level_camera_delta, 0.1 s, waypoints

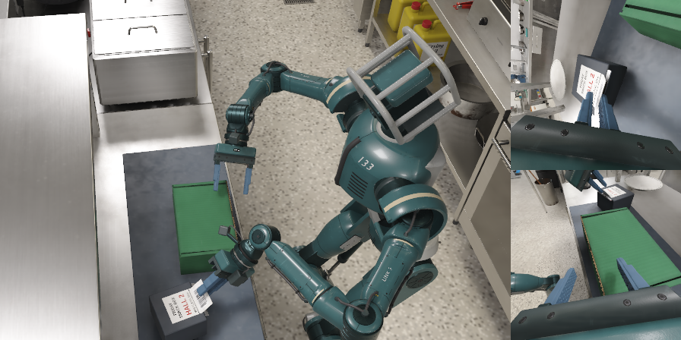R 8 1400 1195, -8 62 -78, -98 -17 -4, 74. L -47 1405 865, -67 68 -31, 61 74 29, 12. Base. Camera 1525, 4 74 67, 100 -5 0

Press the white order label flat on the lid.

R500500500500500500500 L500500500501500500488 B500500500
